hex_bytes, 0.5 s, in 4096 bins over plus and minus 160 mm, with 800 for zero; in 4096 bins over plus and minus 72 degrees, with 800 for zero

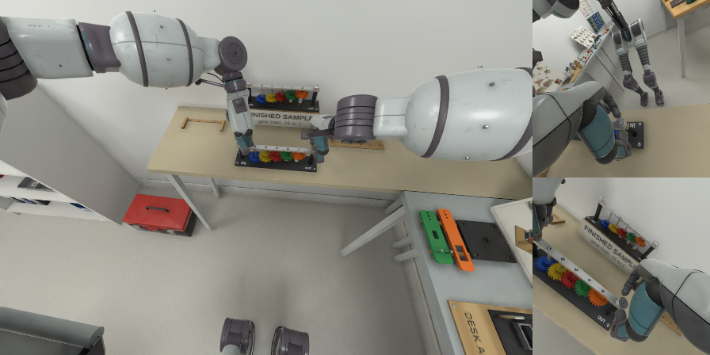R 160 500 427, 1 100 -1, -4 1 100, 19, tips 24 29 133, 26 83 135, 9 53 87. L -81 501 450, -1 100 1, -39 -1 92, 16, tips 25 -32 133, 26 -83 135, 9 -55 82. Base. Camera 576, 0 84 54, 100 0 0

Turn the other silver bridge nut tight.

80C80A7F38007F8599DCF80081A7FE80080080080080F8167FC8147EF8037FB593DDE80080080080080080080080084C800800800
